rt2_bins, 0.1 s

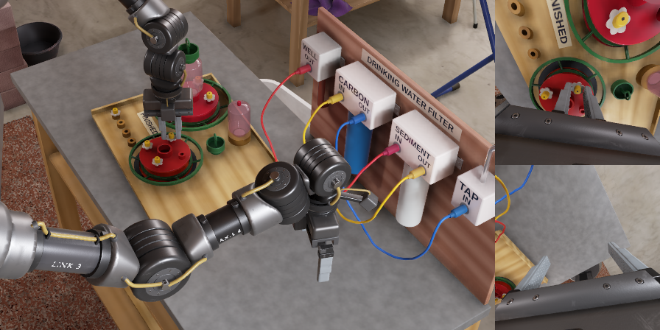R 647 -88 238, 0 0 -100, 0 -100 0, 110. L 440 447 76, 0 0 -100, 99 -14 0, 23. Camera 354 -1004 1388, 13 70 -70, 98 -18 0

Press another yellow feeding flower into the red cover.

0 128 128 128 128 128 128 0 128 128 128 128 128 128 201
